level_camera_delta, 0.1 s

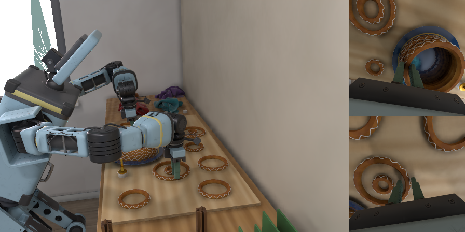R -16 615 1115, -1 100 -1, 28 0 -96, 24. L -208 556 1423, 8 100 2, 17 1 -99, 16. Base. Camera 652, -1 32 95, 100 4 0

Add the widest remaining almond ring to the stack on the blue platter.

R500510500500500500497 L500508500500500500495
